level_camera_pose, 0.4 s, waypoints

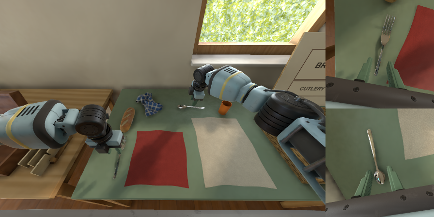R 190 446 512, 0 98 19, 0 19 -98, 35. L -208 457 203, 0 100 0, 100 0 0, 35. Base. Head 0 45. Camera 531, 0 70 71, 100 0 0
R547612378500598519500519402035 L448614301500600500600500500035 B500500500 E500500

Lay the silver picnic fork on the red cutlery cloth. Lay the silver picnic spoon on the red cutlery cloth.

R548617381500598521500521402035 L448618301500600500600500501035 B499500500 E500501
